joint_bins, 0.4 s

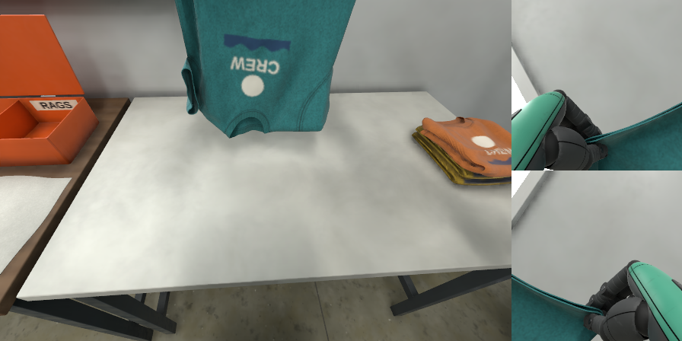R joints 97 57 -41 112 51 -63 44, 591 -199 486, 74 22 -64, 64 6 76, 0, tips 16 39 125, 22 53 126, 4 48 126, -13 47 121, -27 49 110. L joints 111 41 -60 105 45 -60 55, 609 52 485, 70 -32 -64, -63 15 -76, 0, tips 13 -40 125, 17 -53 126, 3 -49 126, -13 -47 122, -28 -49 109. Torso joints 181. Base. Head -4 36. Camera 175 -6 423, 67 -6 -74, -7 -100 1

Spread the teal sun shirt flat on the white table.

127 130 129 129 130 129 128 0 128 128 128 128 128 128 128 128 128 128 128 128 128 128 128 129 126 128 128 127 127 129 0 128 128 128 128 128 128 128 128 128 128 128 128 128 128 128 128 125 118 132 128 128
